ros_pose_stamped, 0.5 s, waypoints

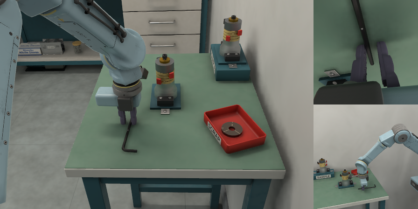R 604 -80 13, 0 -1 -100, 8 100 -1, 16. Camera 7 -191 504, 80 6 -60, 5 -100 -4
pose: {position: {x: 0.6041, y: -0.0795, z: 0.0127}, orientation: {x: -0.039, y: -0.999, z: 0.006, w: 0.002}}
gripper: {position: 0.0162}

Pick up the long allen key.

pose: {position: {x: 0.6042, y: -0.0790, z: 0.0118}, orientation: {x: -0.039, y: -0.999, z: 0.006, w: 0.003}}
gripper: {position: 0.0004}
